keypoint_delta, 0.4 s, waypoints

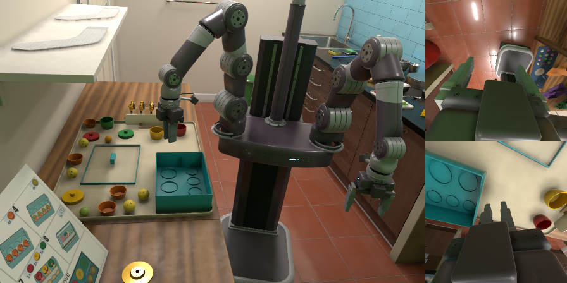R -107 577 1011, 0 100 -2, -61 2 79, 22. L 526 655 780, 0 100 0, -99 0 13, 94. Base. Camera 681, 4 50 87, 100 -8 0

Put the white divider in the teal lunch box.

R442503638484501499507499512 L500500500500500500500500500 B500500500
